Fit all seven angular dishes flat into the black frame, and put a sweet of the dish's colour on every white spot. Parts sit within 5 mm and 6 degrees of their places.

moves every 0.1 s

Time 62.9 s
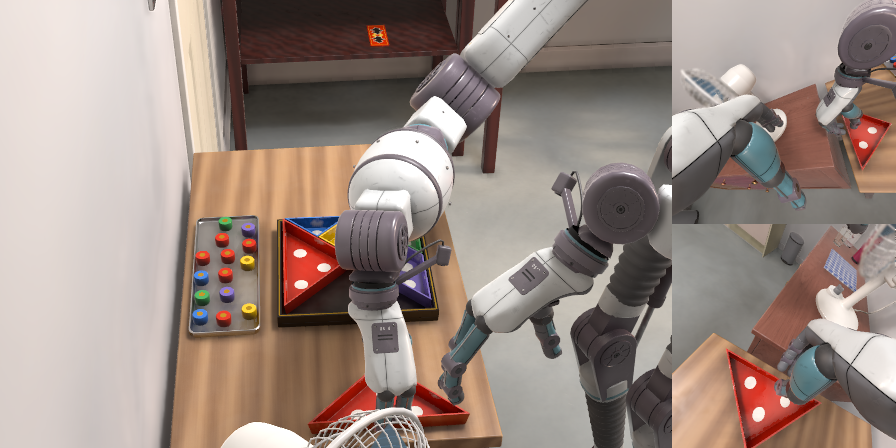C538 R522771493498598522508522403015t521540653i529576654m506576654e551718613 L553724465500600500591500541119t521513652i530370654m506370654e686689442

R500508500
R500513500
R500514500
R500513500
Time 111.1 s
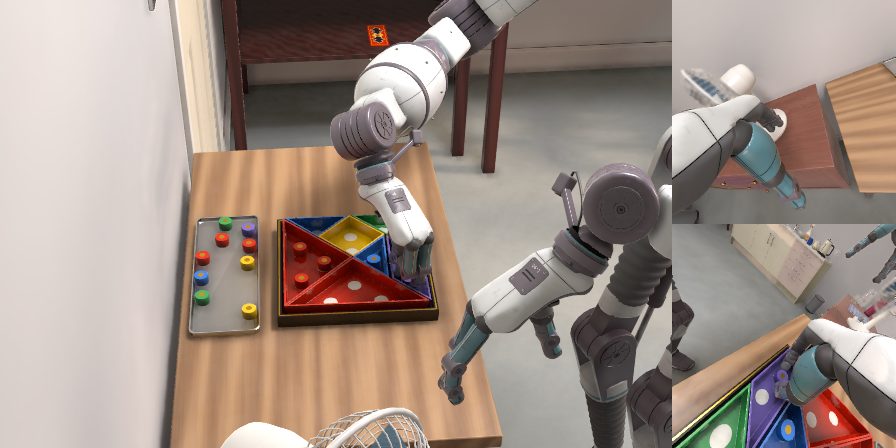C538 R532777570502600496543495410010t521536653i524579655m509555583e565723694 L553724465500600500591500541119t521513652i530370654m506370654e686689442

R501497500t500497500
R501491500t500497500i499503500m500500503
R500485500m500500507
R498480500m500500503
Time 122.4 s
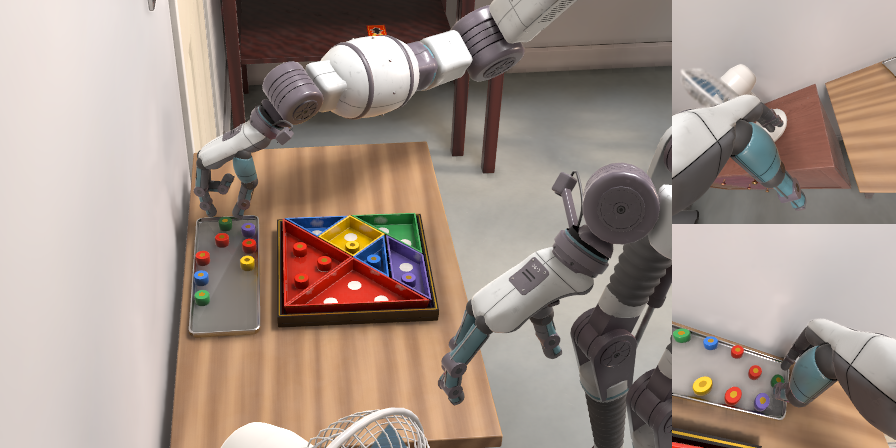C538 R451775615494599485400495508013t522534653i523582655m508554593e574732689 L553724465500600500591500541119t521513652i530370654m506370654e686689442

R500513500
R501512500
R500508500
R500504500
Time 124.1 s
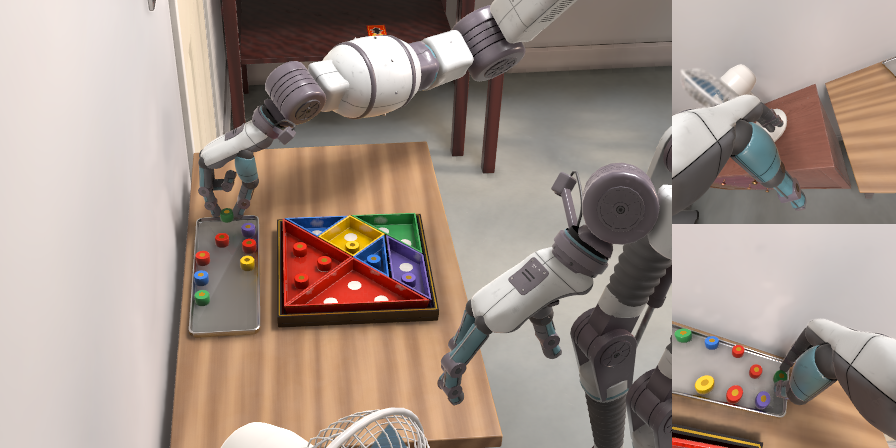C538 R453773615494599485400495508007t521538653i524577655m508554586e575732689 L553724465500600500591500541119t521513652i530370654m506370654e686689442

R531479497500502500500
R549487496500503499500m500501497
R561494494500504499500
R565496493500505500500
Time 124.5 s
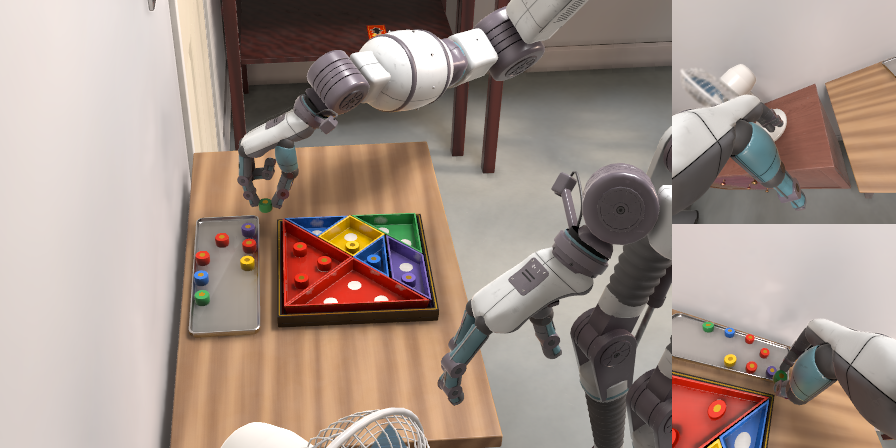C538 R474768613493599485401495513008t521538653i524577655m508554583e585735695 L553724465500600500591500541119t521513652i530370654m506370654e686689442

R568500493500506499500e542513510
R568501493500506499500e542511509
R568501492500505499500e542511506
R566501492501505499500e543511503
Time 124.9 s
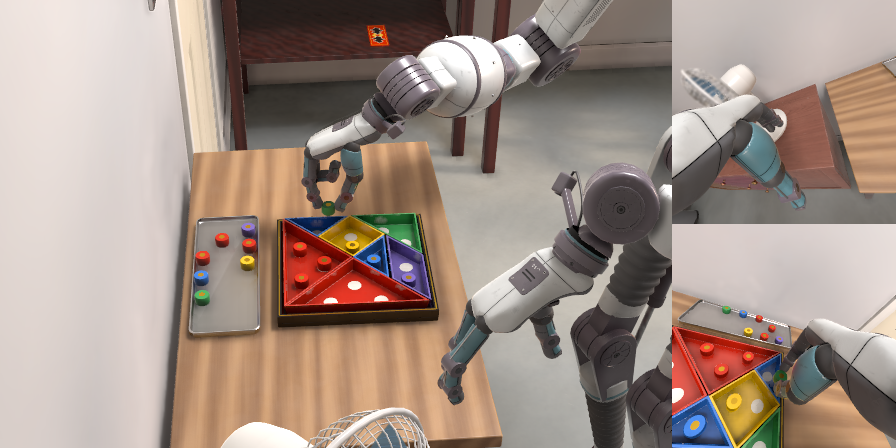C538 R502768610492599485402495521008t521538653i524577655m508555583e603740699 L553724465500600500591500541119t521513652i530370654m506370654e686689442

R560503493501504499500e539508502
R551502494500503499500e534505502
R538506496e526503502
R524506498500501499500e517502501
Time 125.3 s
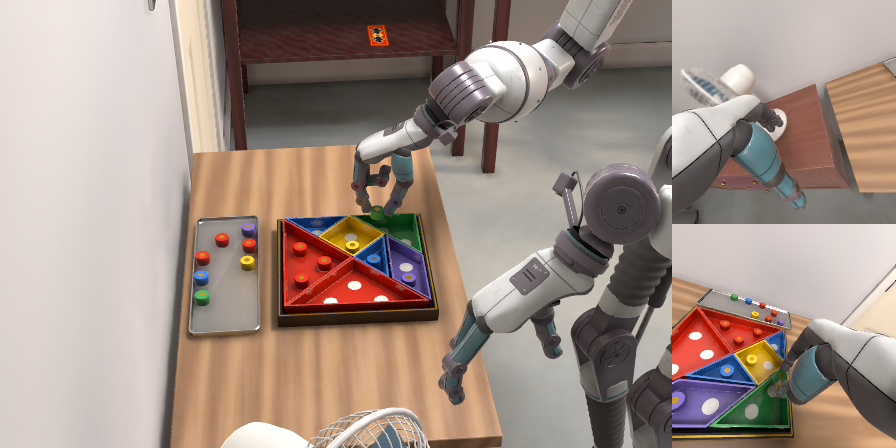C538 R522769608491599485403495525008t521538653i524577655m508555583e618743700 L554724465500600500591500541119t521513652i530370654m506370654e686689442

R511504498
hold
hold
hold
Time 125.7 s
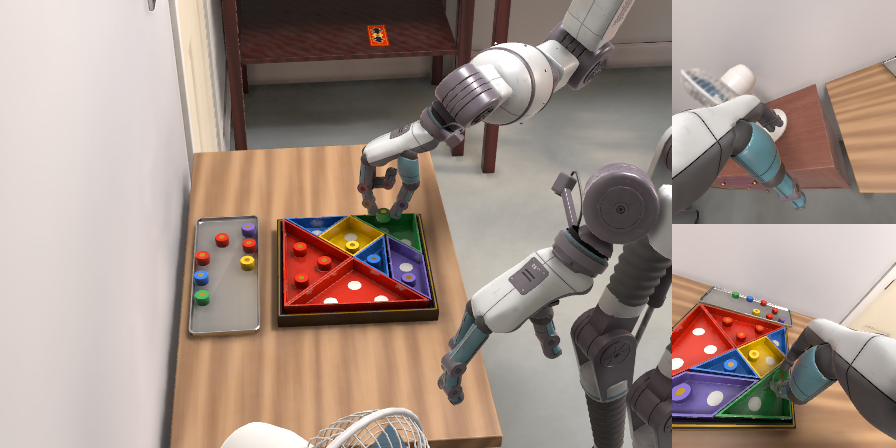C538 R523770607492599485403496525008t521538653i524577655m508555583e620743700 L553724465500600500591500541119t521513652i530370654m506370654e686689442

R499502501501501500500
R499504501
R500507501500502500500
R500510501500503500500
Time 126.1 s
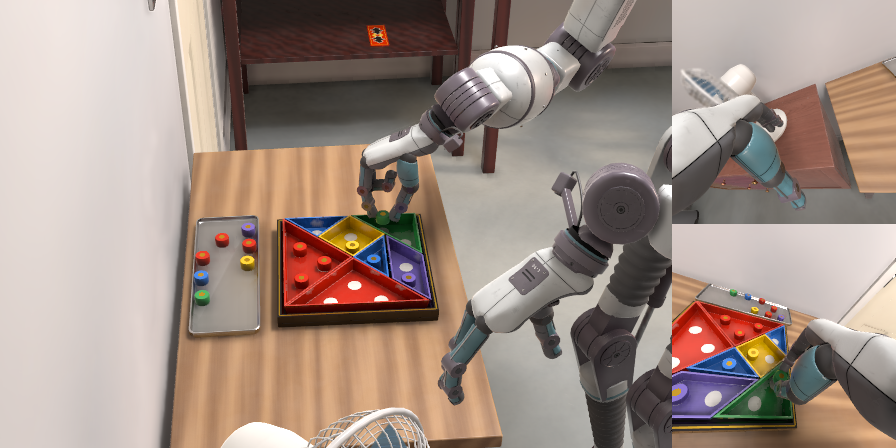C538 R523772608492599486404496527008t521538653i524577655m508555583e621744699 L553724465500600500591500541119t521513652i530370654m506370654e686689442

R500511500500503500500
R500511500
R500509500t501505499
R500507500
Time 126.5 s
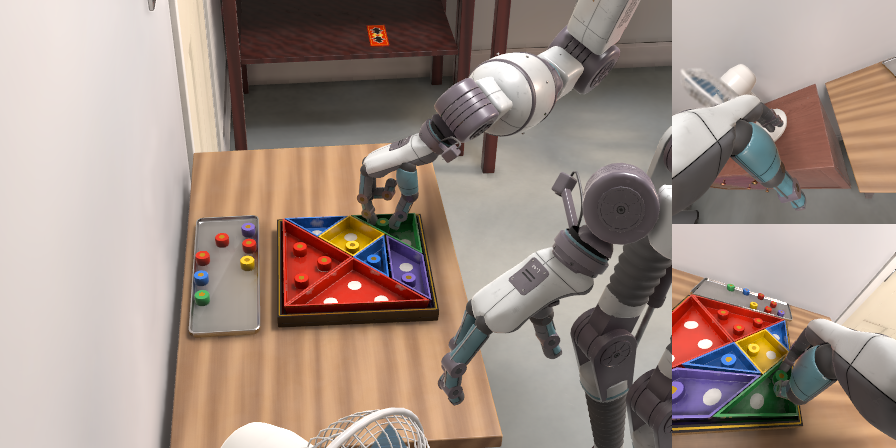C538 R523776608491599486404496529008t521538653i524577655m508555583e623744698 L553724465500600500591500541119t521513652i530370654m506370654e686689442

hold
hold
hold
R500501500t501503499i500497499
Rt499500500i500499500
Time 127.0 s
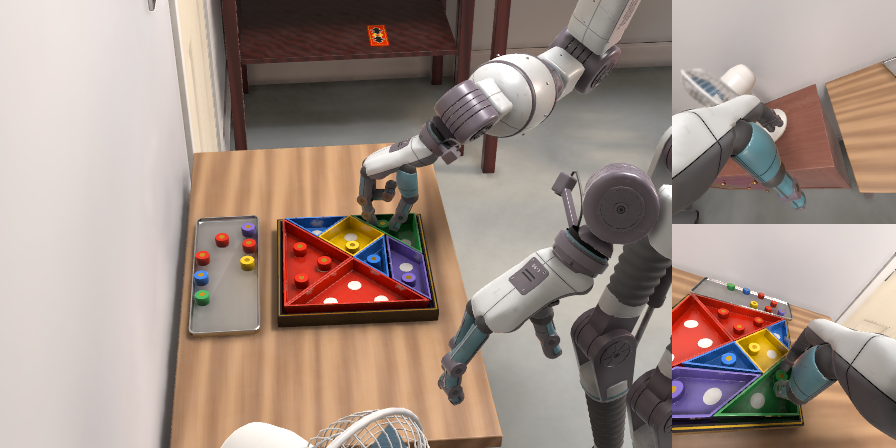C538 R523777608491599486404496529008t522537653i524577655m508555583e623744698 L553724465500600500591500541119t521513652i530370654m506370654e686689442

R500501500t500499500i500501500
Ri500501500
Rt500499500i500501500
Rt500499500i500502500
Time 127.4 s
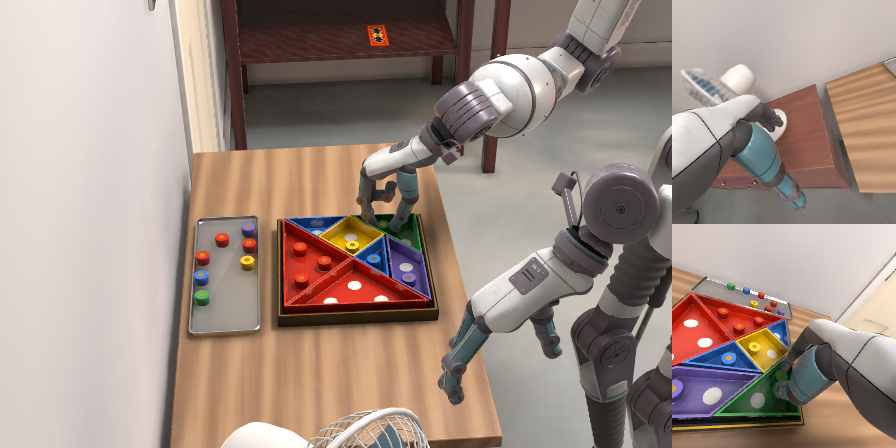C538 R523777608491599486404496529010t521536653i524578655m508555583e624744698 L553724465500600500591500541119t521513652i530370654m506370654e686689442

R501499500t500496500i499504500
R502497501i499505500m500500502
R501491501t500499500i499503500m500500506
R500485500m500500506e493499501
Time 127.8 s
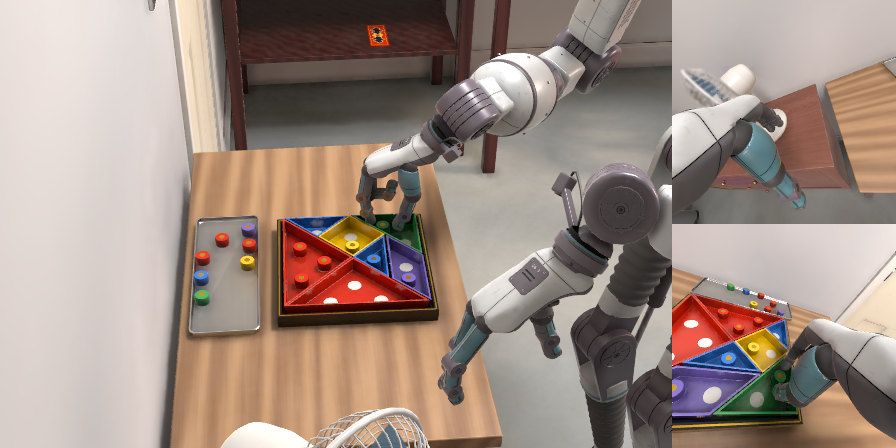C538 R523775608491599486404496529016t521533653i523583655m508554586e624744698 L553724465500600500591500541119t521513652i530370654m506370654e686689442

R497481499m500500506e489499500
R492481499m500500503
R479484498501499500500m500500503
R466490497502498499500
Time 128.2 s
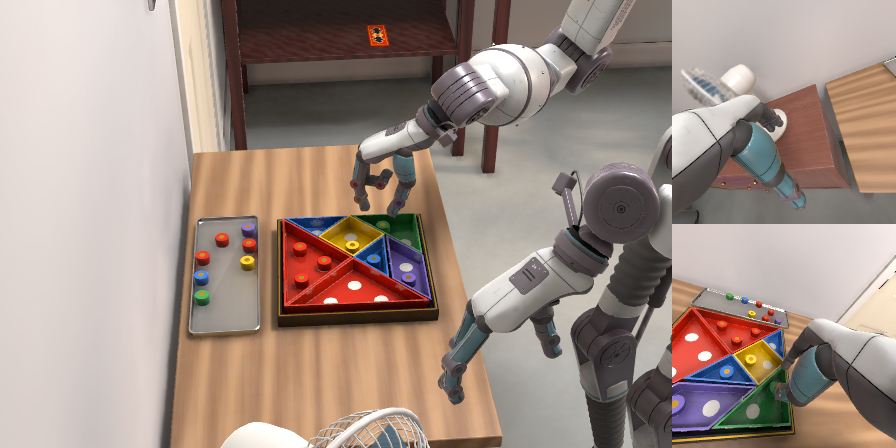C538 R519768608491599487404495529015t521533653i523583655m508554591e618744697 L553724465500600500591500541119t521513652i530370654m506370654e686689442

R452495496503497499500e458497489
R443498495503495499500e452494488
R438499495504494500500e451492486
R437500495504494500500e451490485
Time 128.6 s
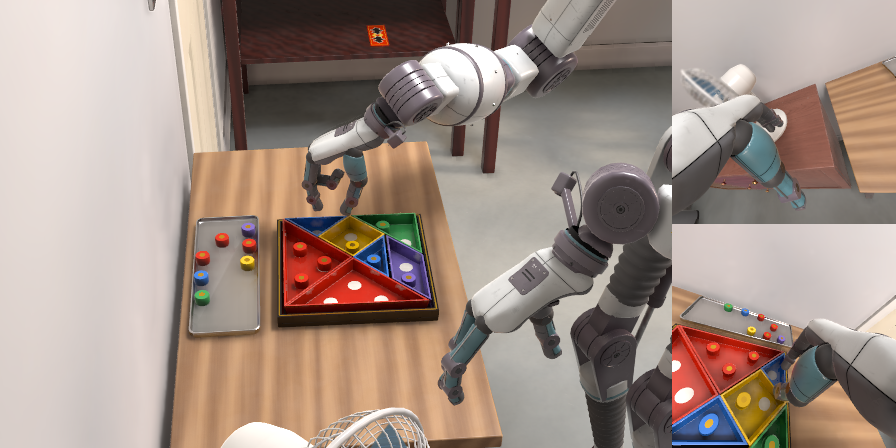C538 R497767606493599491403495522015t521533653i523583655m508554592e598742691 L553724465500600500591500541119t521513652i530370654m506370654e686689442

R436498494504493500500
R437499494504493499500
R437501495504494499500
R439504495504495500500
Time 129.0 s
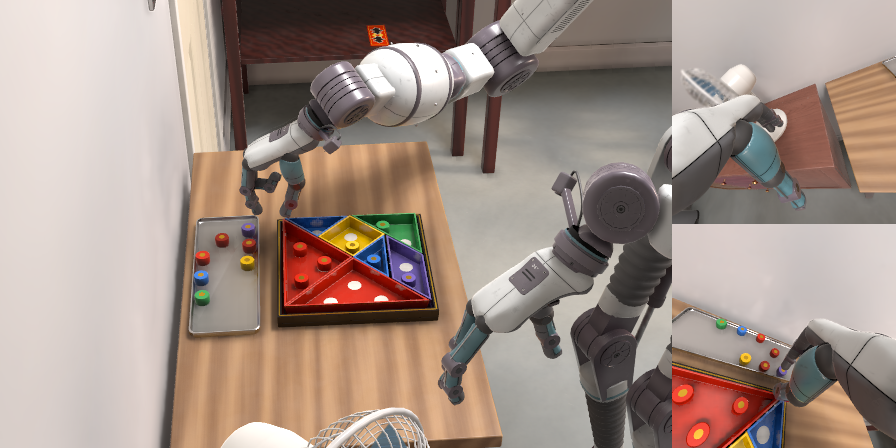C538 R470767604496600497401496513015t521533653i523583655m508554592e578737683 L553724465500600500591500541119t521513652i530370654m506370654e686689442

R447509495503496500500
R458513496501497500500e475489485
R474515498500498501500
R487515500
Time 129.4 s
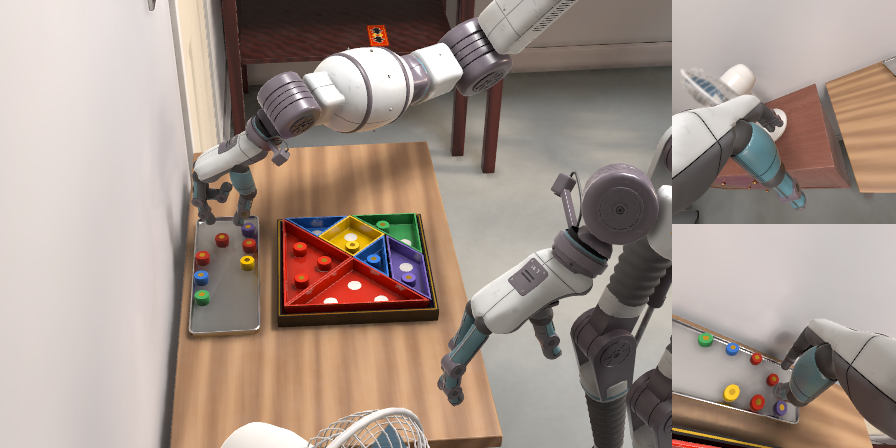C538 R452771602497600500400497508015t521534653i523583655m508554592e566732675 L553724465500600500591500541119t521513652i530370654m506370654e686689442

R497511499500499501500
hold
hold
R500501500
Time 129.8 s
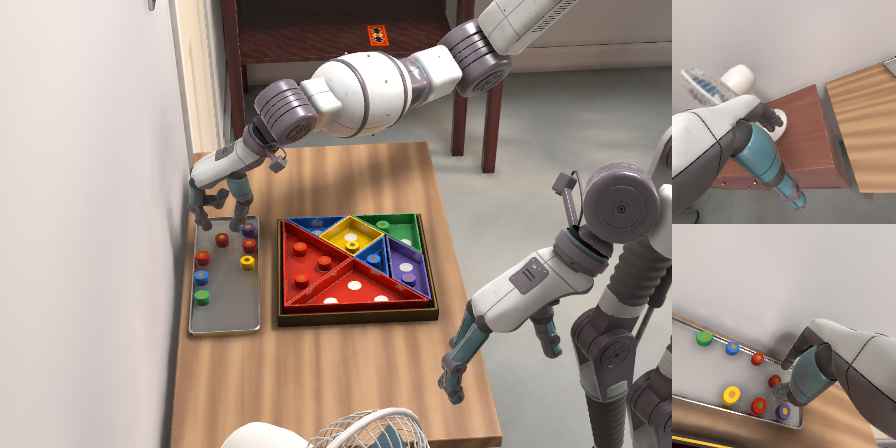C538 R451774602496600500400496507015t521534653i523583655m508554592e567732675 L553724465500600500591500541119t521513652i530370654m506370654e686689442

hold
R500503500t500499500
R500507500500500501500
R501511500
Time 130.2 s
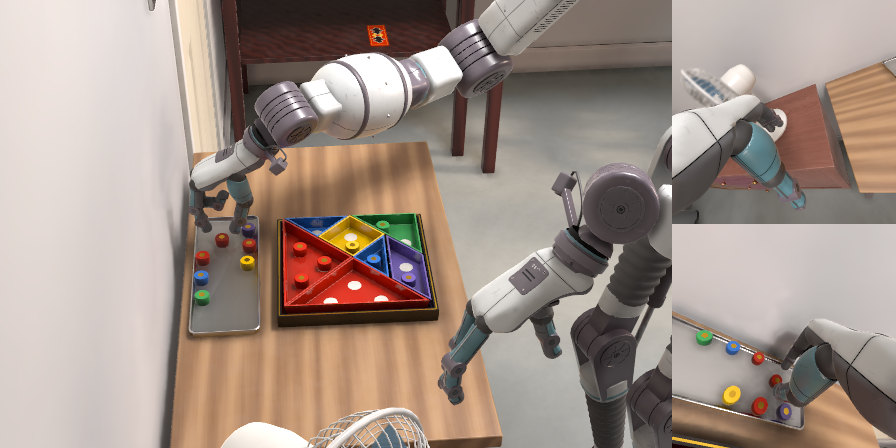C538 R451775602496600500400496507015t521533653i523583655m508554592e567733675 L553724465500600500591500541119t521513652i530370654m506370654e686689442

R501513500
R500511500
R500509500
R500505500
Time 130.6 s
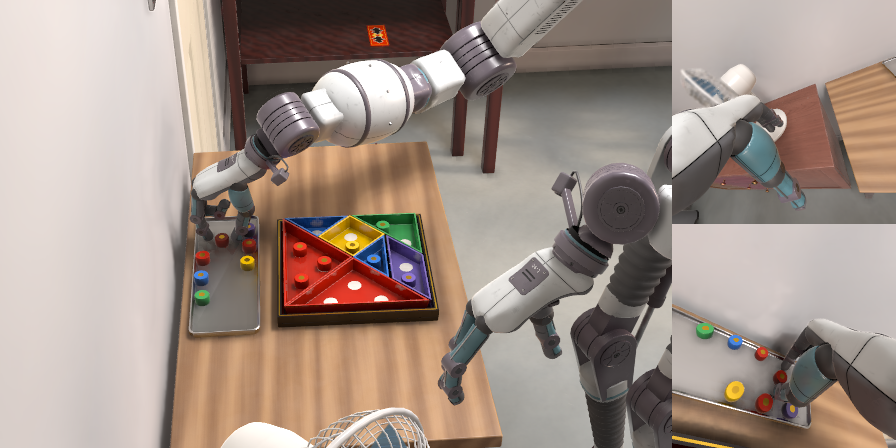C538 R451780602496600500400496507016t521533653i523583655m508554592e568734674 L553724465500600500591500541119t521513652i530370654m506370654e686689442

hold
hold
Rt500503500i500496500
Rt500506500i501492500
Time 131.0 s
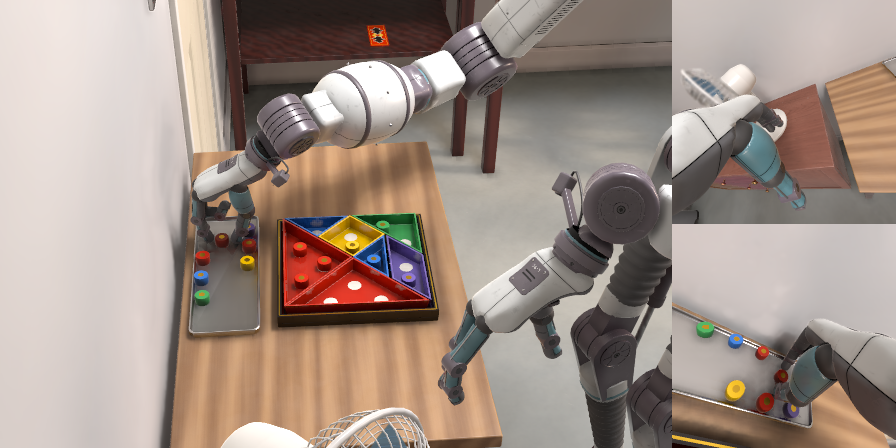C538 R451780602496600500400496507013t521534653i523581656m508554592e568734674 L553724465500600500591500541119t521513652i530370654m506370654e686689442

hold
Rt500505500i501492500
Rt501503499i501495499
Rt501506498i501493497m500500497
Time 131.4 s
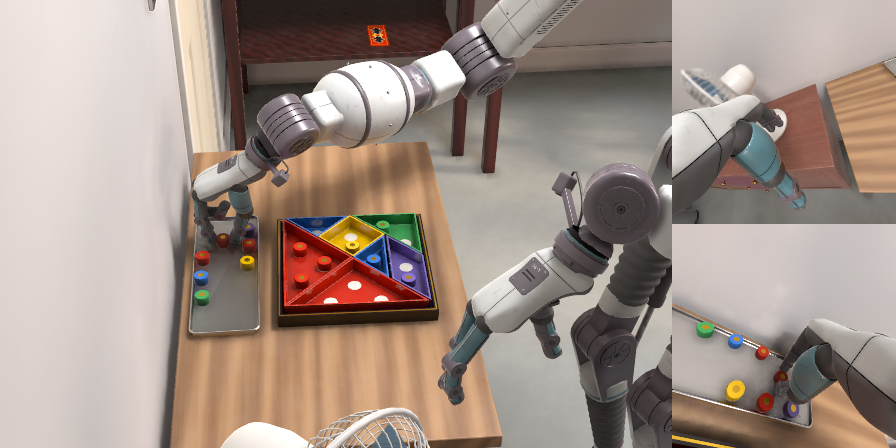C538 R451780602496600500400496507008t521536654i524576656m508554592e568734674 L553724465500600500591500541119t521513652i530370654m506370654e686689442

R500500500m500499496
R500494500i501495498m500500496
R500488499m500500496
R502480497
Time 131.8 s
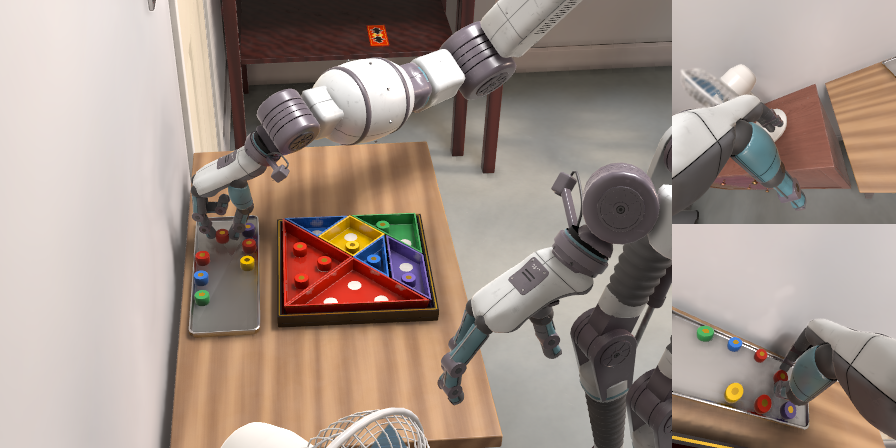C538 R451777602495600500400495507008t521537653i524576655m509554587e568734674 L553724465500600500591500541119t521513652i530370654m506370654e686689442

R508477494500499500500t500505499m500500496
R519479484500497500500
R531486474500494499500e506503501
R540492464500491499500e510506500
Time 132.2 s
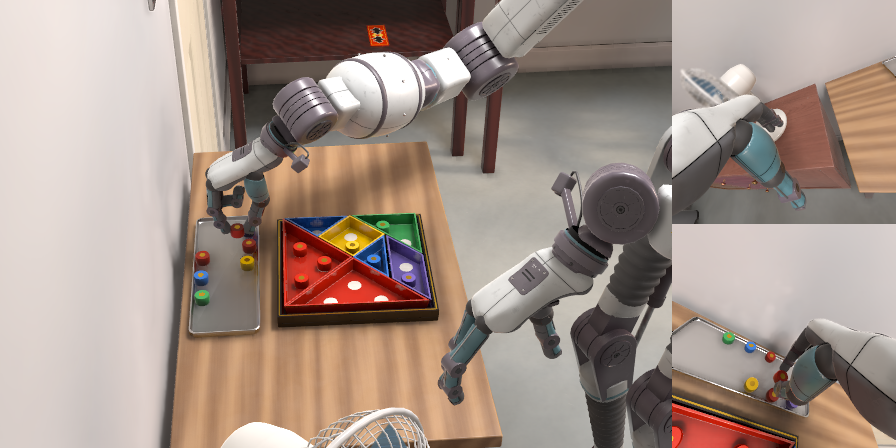C538 R461769594495600500400495501008t521537653i524576655m509554584e569734675 L553724465500600500591500541119t521513652i530370654m506370654e686689442

R544495460500489500500e512508499
R548500458500487500500e513509498
R548501458500486500500
R547499458500486499500t501505499m500501499
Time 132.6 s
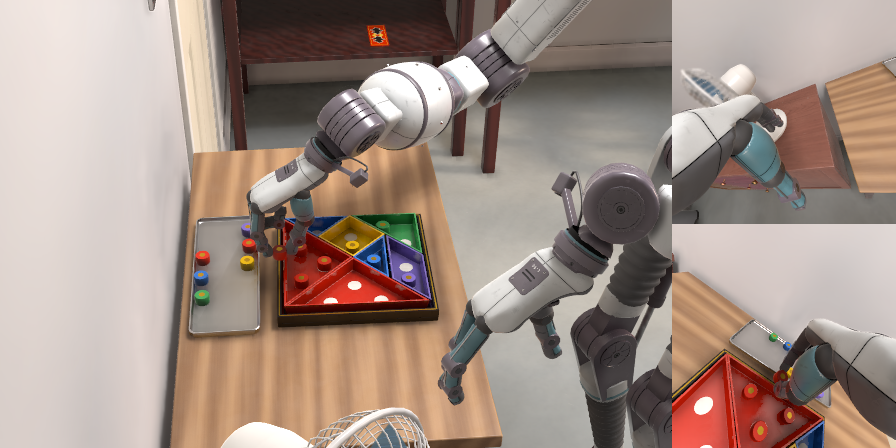C538 R480768576495600499402495482008t521537653i524576655m509554584e575738674 L553724465500600500591500541119t521513652i530370654m506370654e686689442

R547501460500488499500
R541502464500491499500
R535503469500493499500
R524504478e505504493
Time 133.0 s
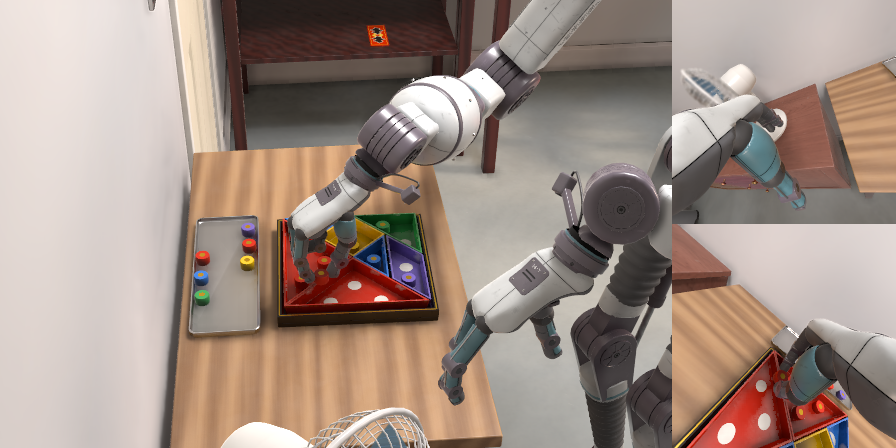C538 R497769562495600499405495470009t521537653i524576655m509555583e579741669 L553724465500600500591500541119t521513652i530370654m506370654e686689442

R516505486499498499500e504502496
R507503494
hold
hold
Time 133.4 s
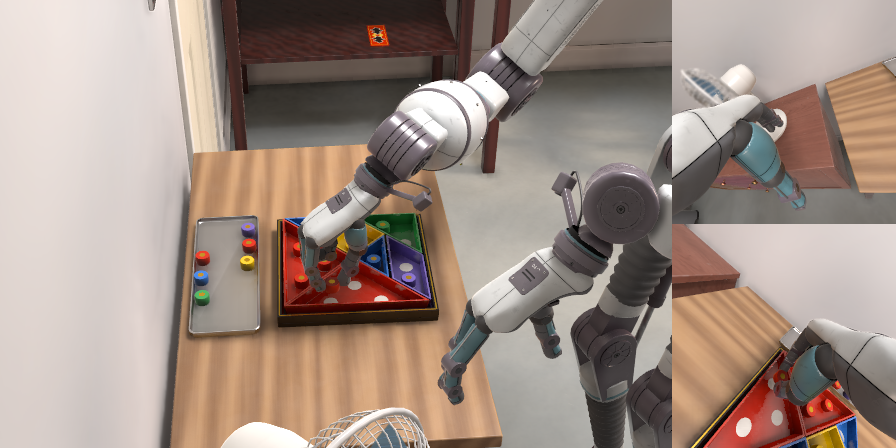C538 R500770559496600498405496469009t521537653i524576655m509555583e580742668 L553724465500600500591500541119t521513652i530370654m506370654e686689442

hold
R499504500
R499508500500499500500
R499512500
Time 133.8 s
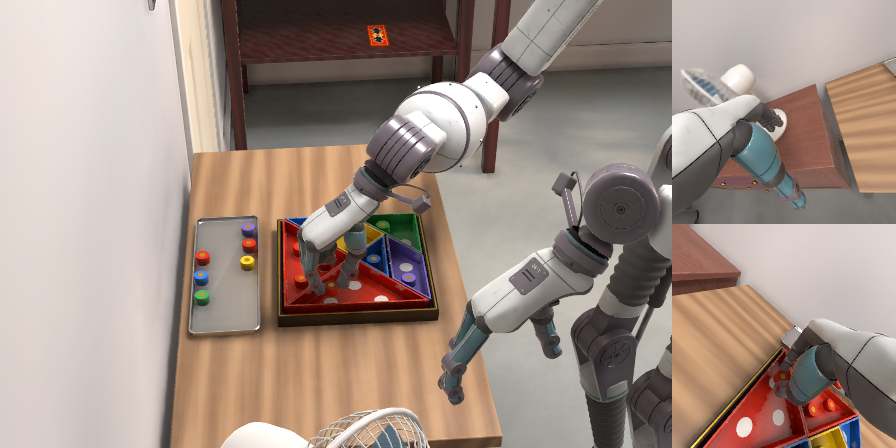C538 R500773559496600498405496468009t521537653i524576655m509555583e581742668 L553724465500600500591500541119t521513652i530370654m506370654e686689442

R499513500
R500512500
R500510500
R500505500
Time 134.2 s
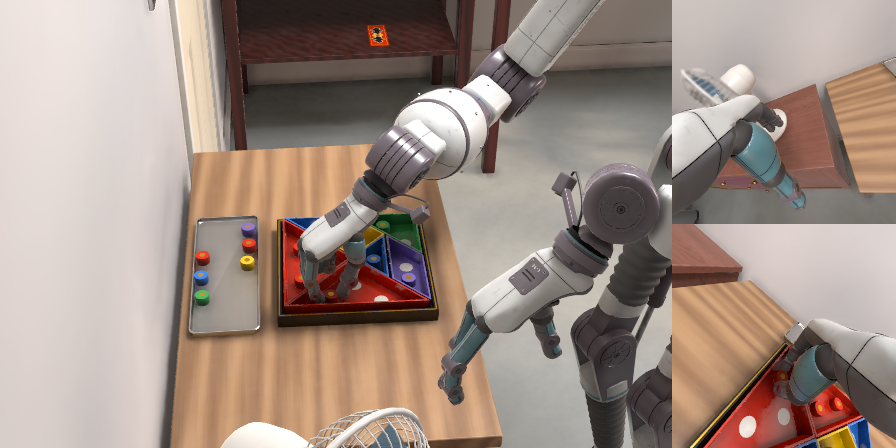C538 R500777559496600498405496468009t521537653i524576655m509555583e582743668 L553724465500600500591500541119t521513652i530370654m506370654e686689442

hold
hold
hold
R500501501t501504499i500496499
Rt500501500i500499500
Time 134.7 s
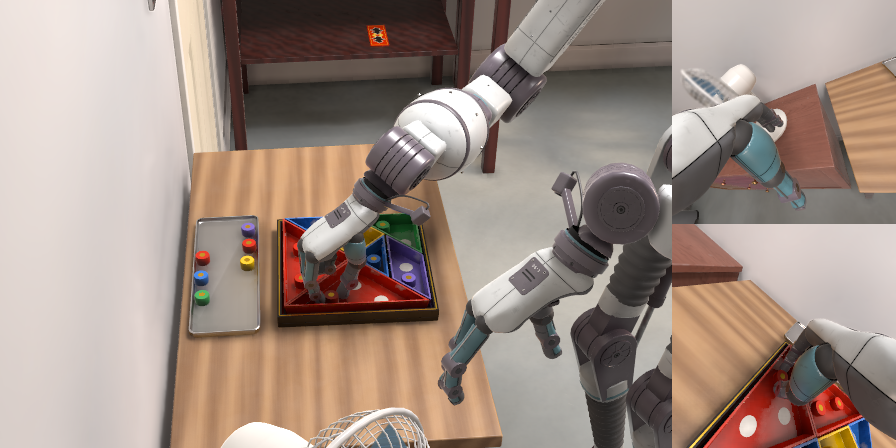C538 R500778560496600498405496468009t522536653i524576655m509555583e582743669 L553724465500600500591500541119t521513652i530370654m506370654e686689442

R500501500t500499500i500501500
hold
Rt500499500i500501500
Rt500499500i500501500
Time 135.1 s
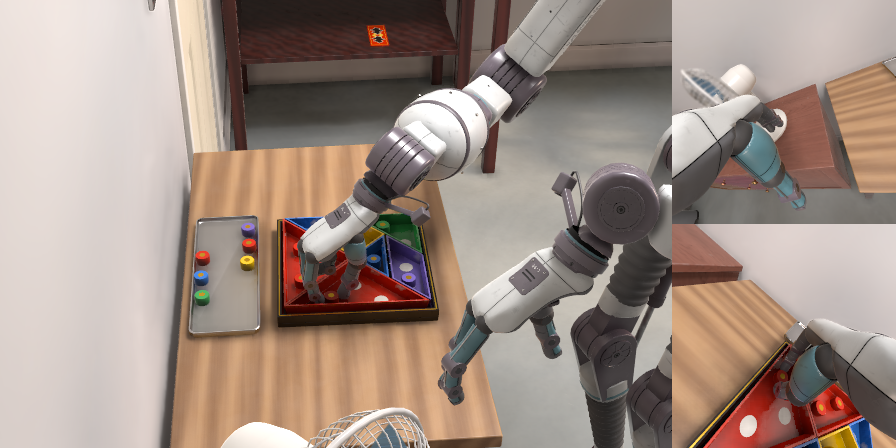C538 R500778560496600498405496468011t521535653i524578655m509555583e582743669 L553724465500600500591500541119t521513652i530370654m506370654e686689442

R500499500t500497500i500503500
R500497500t500496500i499504500
R500491500t500497500i499505500m500500503
R500485500t501500500m500499506
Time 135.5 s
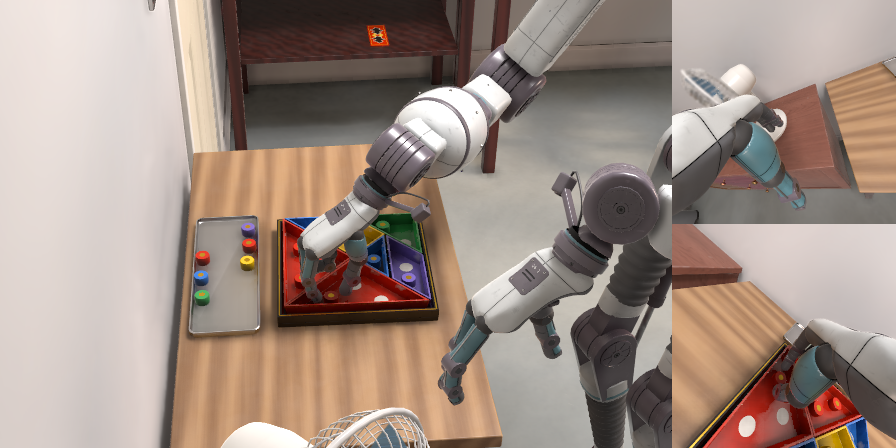C538 R500775560496600498405496468017t521531653i523583655m509555585e582743668 L553724465500600500591500541119t521513652i530370654m506370654e686689442

R498480500t500501500m500499506
R495479500501498500500m500500506
R484483501501495501500m500500503
R473489502501491502500m500500503
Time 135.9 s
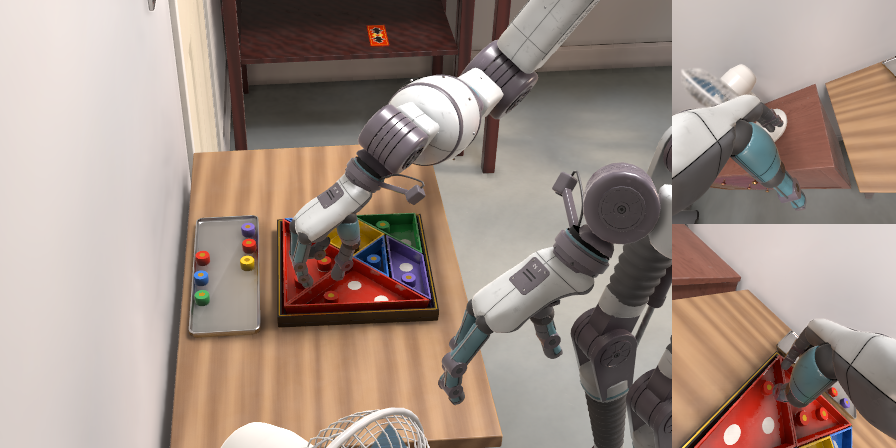C538 R495768560495600499407495464016t521532653i523584655m509554591e578740668 L554724465500600500591500541119t521513652i530370654m506370654e686689442

R463495502501486503500
R458497502501481503500e466476515
R457498503502477504500e464472516
R458499503502475504500
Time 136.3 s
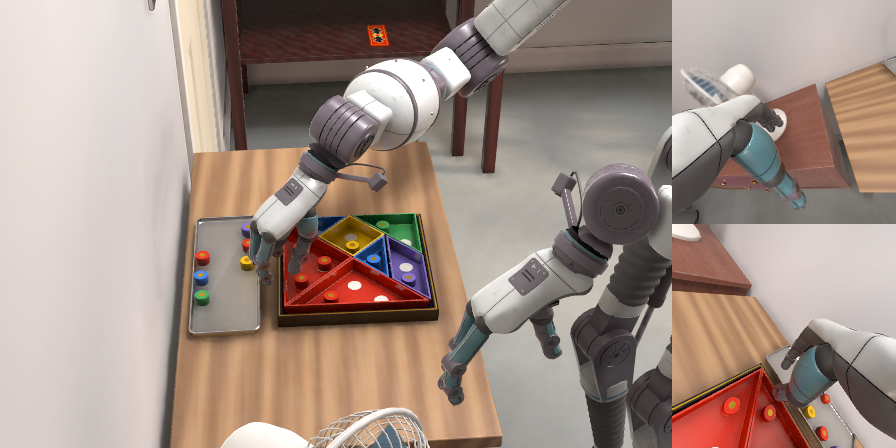C538 R478766561490599501422492438016t521532653i523584655m509554593e565731673 L553724465500600500591500541119t521513652i530370654m506370654e686689442

R460499503503475504500
R461500503503475504500
R459502502503475504500
R457505503503477504500
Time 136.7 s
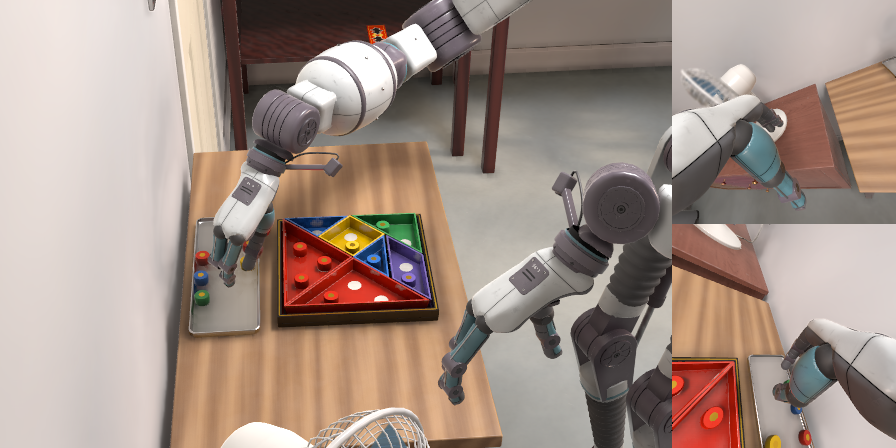C538 R461767562484599501449493414016t521532653i523584655m509554593e551719675 L553724465500600500591500541119t521513652i530370654m506370654e686689442

R460509503503481503500
R466513502503485502500
R477514501502490501500
R488513500501494501500
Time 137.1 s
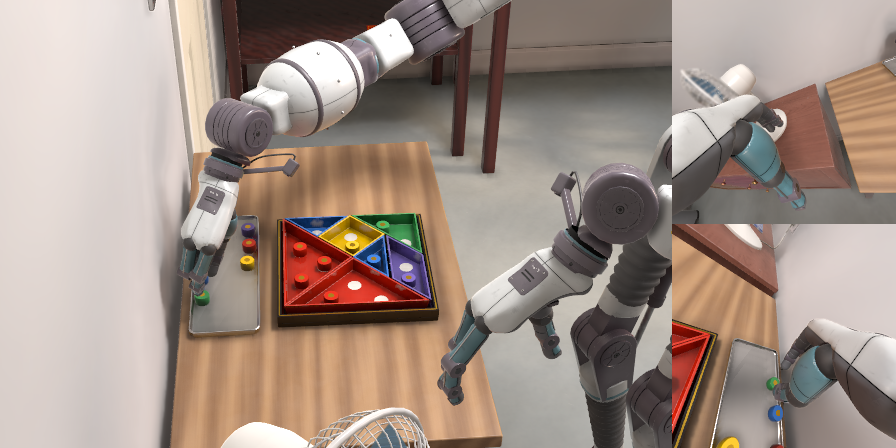C538 R448772563481598502467495406016t521532653i523584655m509554593e542712668 L553724465500600500591500541119t521513652i530370654m506370654e686689442

R497509501
R499503500
hold
R500500500
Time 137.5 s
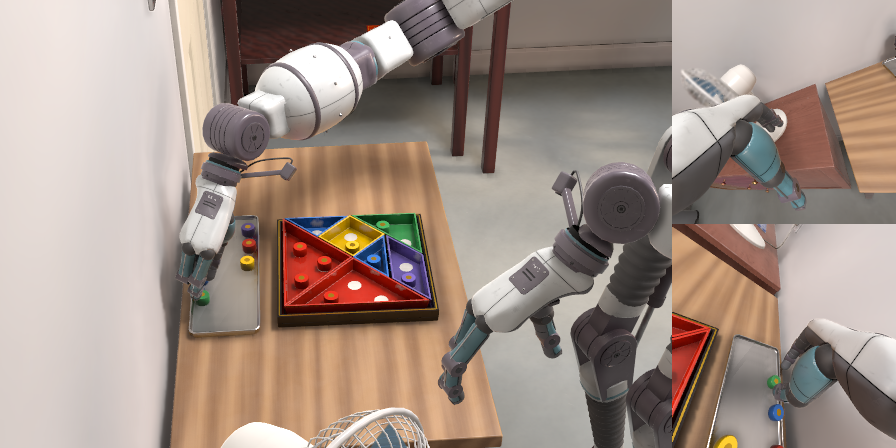C538 R447774563480598502468495405016t521532653i523584655m509554593e542712667 L553724465500600500591500541119t521513652i530370654m506370654e686689442

R501501500
R501503500
R500506500
R500511500
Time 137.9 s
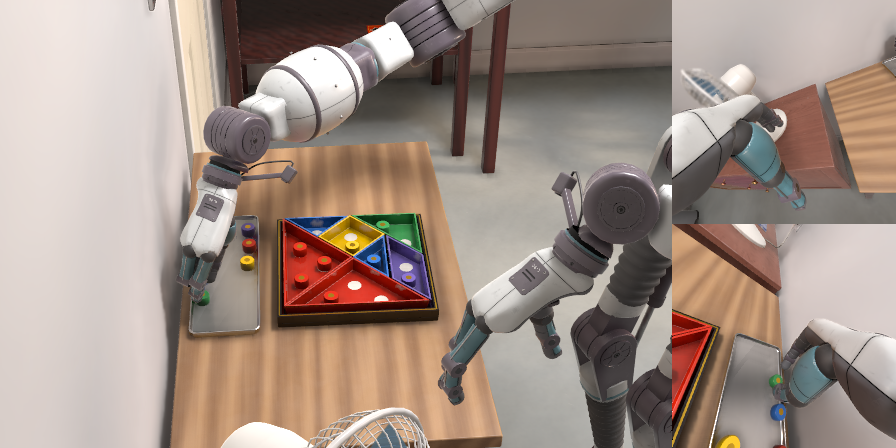C538 R447775563480598502468495405016t521532653i523584655m509554593e542712667 L553724465500600500591500541119t521513652i530370654m506370654e686689442

R501513500499501500500
R501512500
R500509500500500500500
R500505500
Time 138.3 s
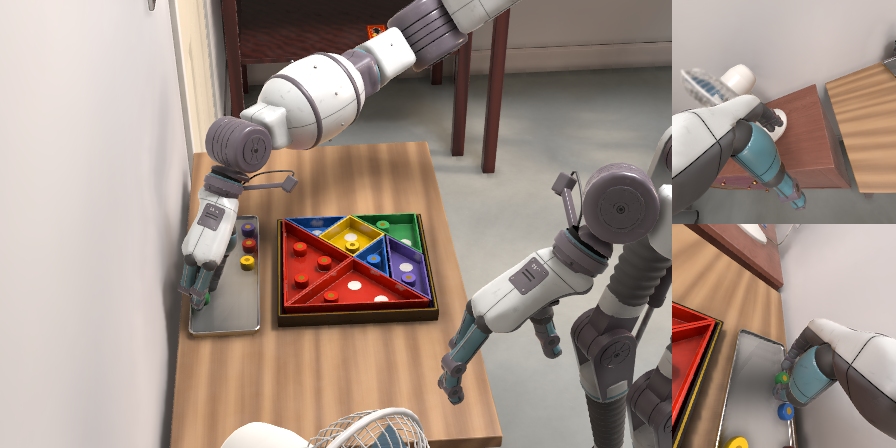C538 R448780563481598501467495406016t521532653i523584655m509554593e543714666 L553724465500600500591500541119t521513652i530370654m506370654e686689442

hold
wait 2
Rt500504500i500495500
Rt500506500i500494500
Ri500494500
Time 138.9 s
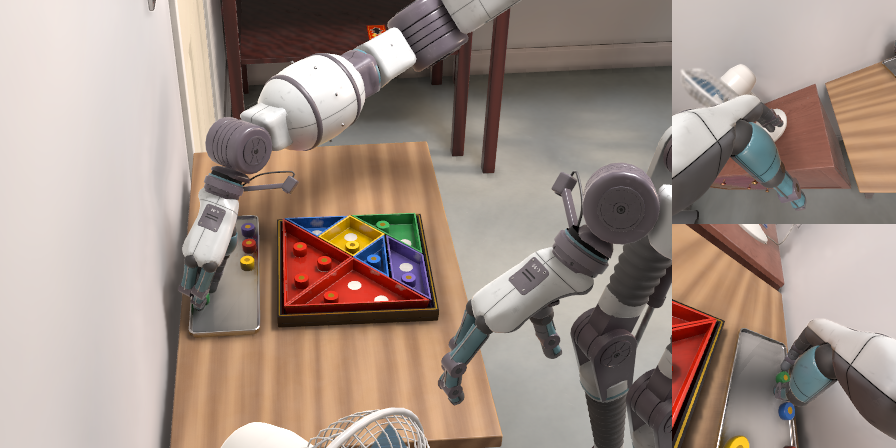C538 R448780563481598501467495406011t521536653i523580655m509554593e543714666 L553724465500600500591500541119t521513652i530370654m506370654e686689442

Rt500505500i501493500
Rt500505500i501493500
Rt501502499i501496499
Rt501505498i501495498m500500497
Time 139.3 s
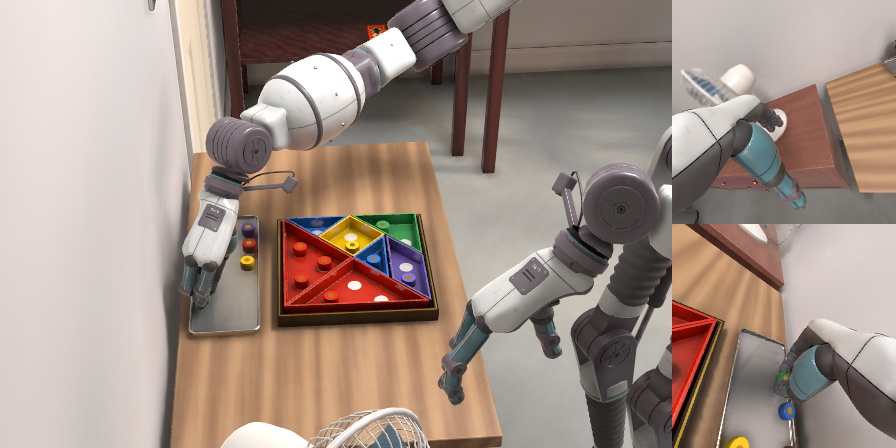C538 R448780563481598501467495406007t521538654i524576656m509554593e543714666 L553724465500600500591500541119t521513652i530370654m506370654e686689442

Ri501496498m500499496
R500496500t500504499i500497499m500500496
R500490500m500500496
R502482501
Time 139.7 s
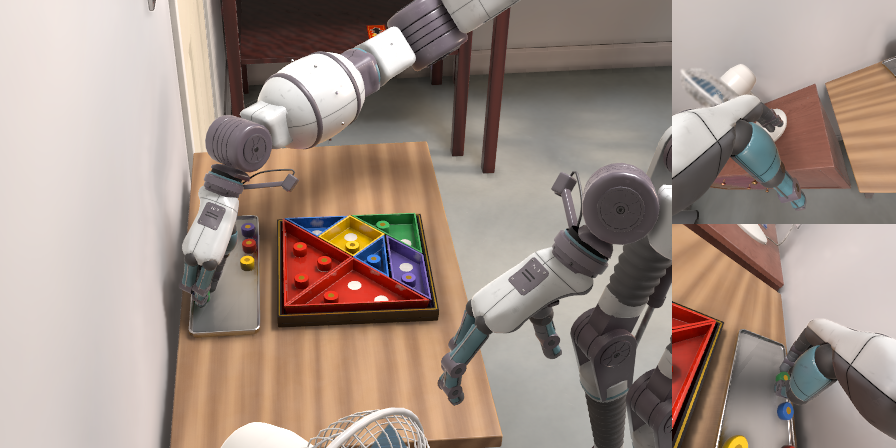C538 R448778563481598501467495406007t521538653i524576655m509554588e543713666 L553724465500600500591500541119t521513652i530370654m506370654e686689442

R507477503
R518477507500498500500
R533482514500496500500
R547490520500494499500
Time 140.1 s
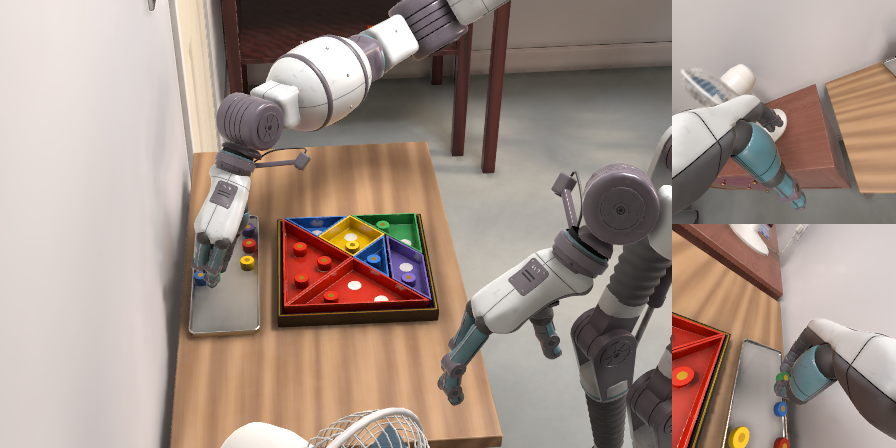C538 R455769566480598501470495405007t521538653i524576655m509554586e545712676 L553724465500600500591500541119t521513652i530370654m506370654e686689442

R555495524500493499500
R558498525500491499500
R559500524500490499500m500501499
R558501524500489499500t501504499i501495499m500501498
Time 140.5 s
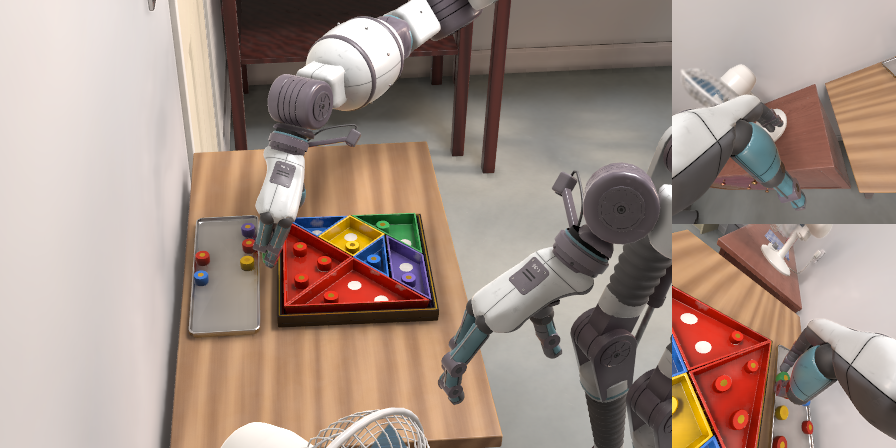C538 R479768576480598499482495402007t521538653i524576655m509554586e555712696 L553724465500600500591500541119t521513652i530370654m506370654e687689442

R558501525500489499500t501505499i501494498
R559501525500489498500m500500498e519483544
R559501525500489498500t500506499
R558501525500490499500t500505499
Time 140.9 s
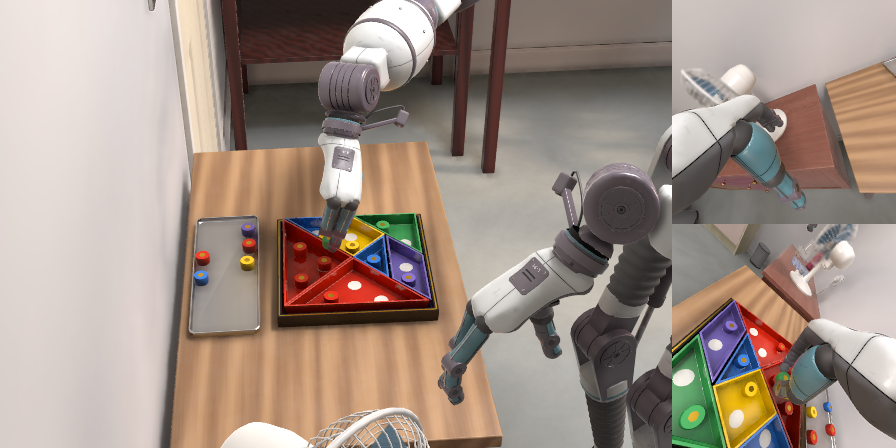C538 R504768586480598496497495400007t522538653i524576655m509555584e563706714 L553724465500600500591500541119t521513652i530370654m506370654e687689442

R559502524500491499500
R555502522500492499500
R548502520500494499500
R537504515500496498500
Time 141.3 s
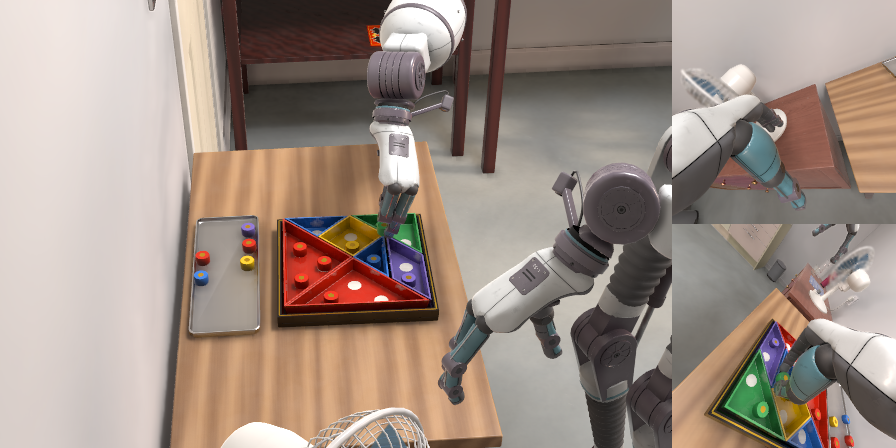C538 R527768595481598493508495400007t521538653i524576655m509555583e571698728 L553724465500600500591500541119t521513652i530370654m506370654e687689442

R525505510
R513505506500499499500
Rt500504499i500497499
R501501500m500500501
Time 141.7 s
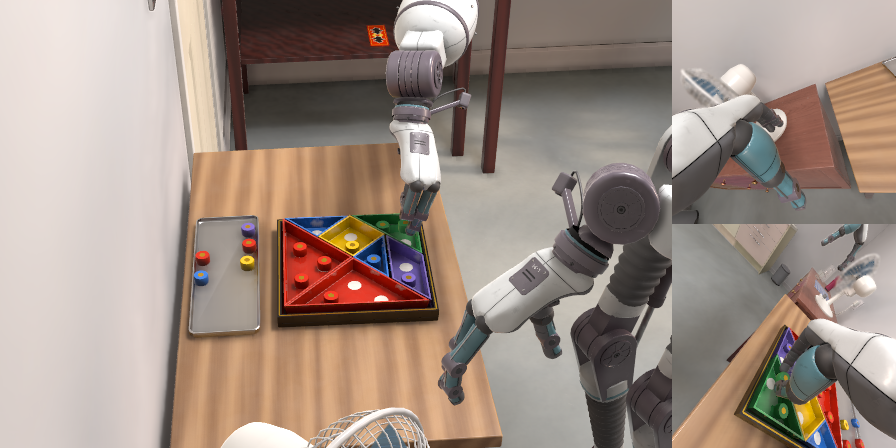C538 R534770598482598493510495401007t521538653i524576655m509555583e574696732 L553724465500600500591500541119t521513652i530370654m506370654e686689442

hold
R500500500t501504499
R500501500500499500500
R500503500
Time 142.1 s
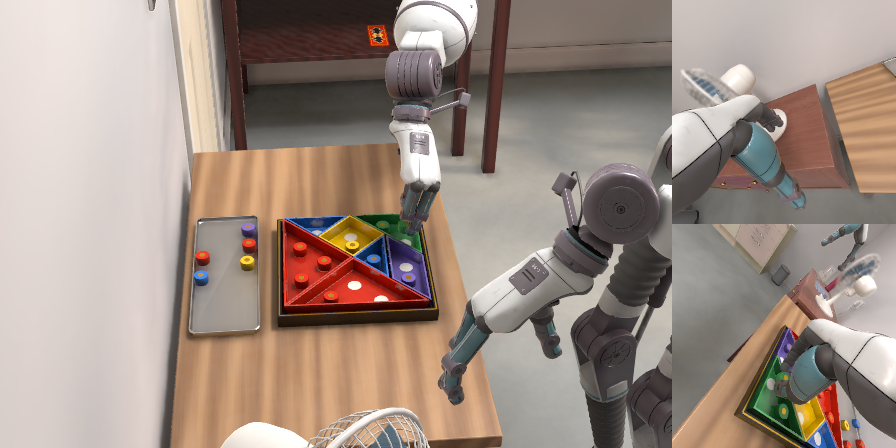C538 R534770598482598493511495401007t522538653i524576655m509555584e574696732 L553724465500600500591500541119t521513652i530370654m506370654e686689442

R499505500500498500500
R499507501500496500500
R499509500
R500510500
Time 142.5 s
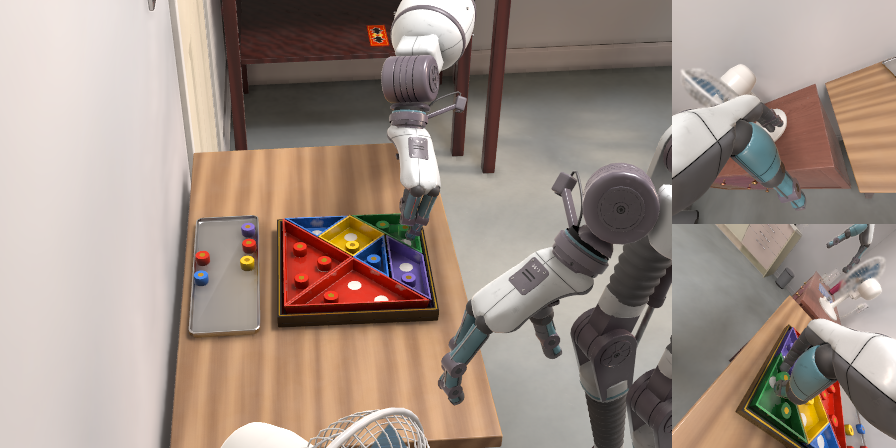C538 R534773598482598492514495401007t522538653i524576655m509555584e573696731 L553724465500600500591500541119t521513652i530370654m506370654e686689442

R501510500
R500508500
R500505500
hold
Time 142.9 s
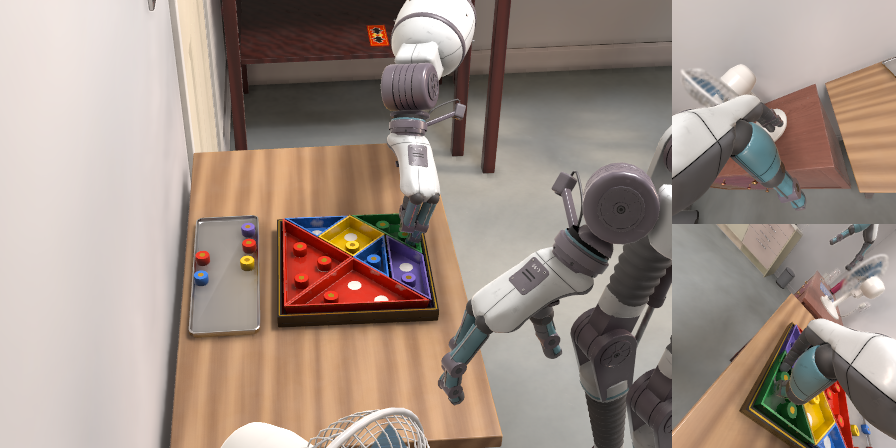C538 R534776598483598492514495401007t522538653i524576655m509555584e574698731 L553724465500600500591500541119t521513652i530370654m506370654e686689442

hold
hold
R500500500t500502500i500498500
R500501500t500499500i500499500
Ri500501500
